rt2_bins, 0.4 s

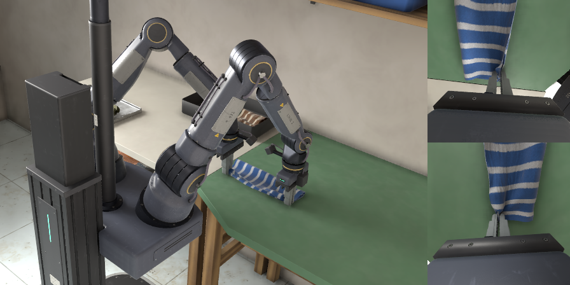R 372 -368 15, 7 0 -100, 100 3 7, 4. L 372 -125 16, 8 -1 -100, -100 -1 -8, 8. Base. Camera -805 -975 919, 69 54 -49, 64 -77 7

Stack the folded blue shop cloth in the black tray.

0 129 128 131 128 128 128 240 128 128 132 128 128 128 239 128 128 128
